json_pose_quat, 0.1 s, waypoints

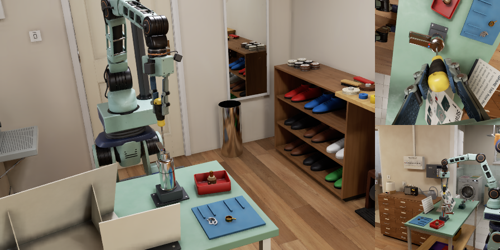R 535 49 362, 4 -6 -100, 87 49 0, 31. Base. Camera 1865 -289 838, -88 29 -37, 34 94 -8
{"arm": {"position": [0.535, 0.049, 0.362], "rotation": [0.033, 0.502, 0.864, -0.018], "gripper": 0.031}, "base": [0.000, 0.000, 0.000]}

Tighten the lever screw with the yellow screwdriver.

{"arm": {"position": [0.540, 0.049, 0.358], "rotation": [0.020, 0.832, 0.554, -0.028], "gripper": 0.023}}
